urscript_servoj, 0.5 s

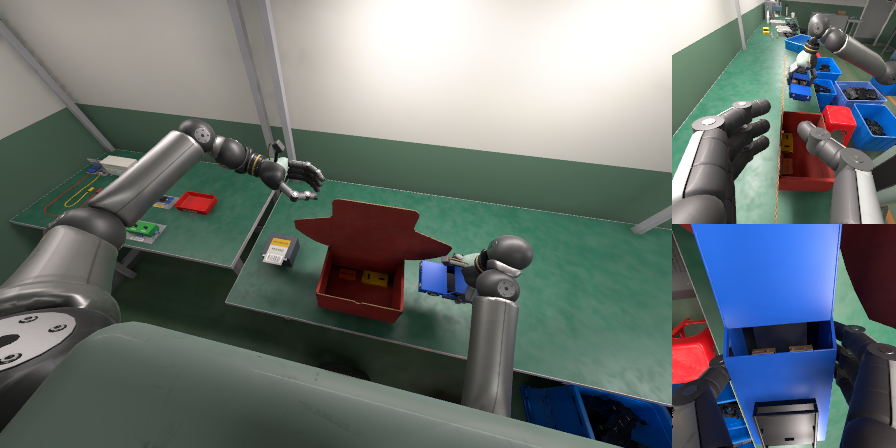R joints 2 1 6 115 9 -108 -14, 481 -288 936, 16 1 -99, 99 -2 16, 90, tips 0 -56 145, 23 51 147, 0 52 147, -23 52 147. L joints 50 53 -41 87 -70 39 121, 557 171 1155, 1 -94 -34, -100 0 -1, 29, tips 0 24 145, 23 -23 147, 0 -23 146, -23 -23 146. Torso joints 861. Base. Head 12 52. Camera 128 17 1581, 60 13 -79, 21 -98 0
servoj([0.0300, 0.0232, 0.1067, 2.0141, 0.1644, -1.8925, -0.2427]) # right
rq_move(72) # right
set_thumb([0.000, -0.056, 0.145]) # right
set_index([0.023, 0.051, 0.147]) # right
set_middle([0.000, 0.052, 0.147]) # right
set_ring([-0.023, 0.052, 0.147]) # right
servoj([0.8643, 0.9317, -0.7130, 1.5124, -1.2286, 0.6876, 2.1118]) # left
rq_move(196) # left
set_thumb([0.000, 0.024, 0.145]) # left
set_index([0.023, -0.023, 0.147]) # left
set_middle([0.000, -0.023, 0.146]) # left
set_ring([-0.023, -0.023, 0.146]) # left
set_torso([0.861])
set_base([0.000, 0.000, 0.0000])
set_head([0.2142, 0.9077])

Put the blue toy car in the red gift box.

servoj([0.0324, 0.0702, -0.2323, 2.0977, 0.1446, -1.9133, 0.1044]) # right
rq_move(102) # right
set_thumb([0.000, -0.032, 0.144]) # right
set_index([0.023, 0.036, 0.147]) # right
set_middle([0.000, 0.038, 0.147]) # right
set_ring([-0.023, 0.038, 0.147]) # right
rq_move(195) # left
set_thumb([0.000, 0.025, 0.145]) # left
set_index([0.023, -0.023, 0.146]) # left
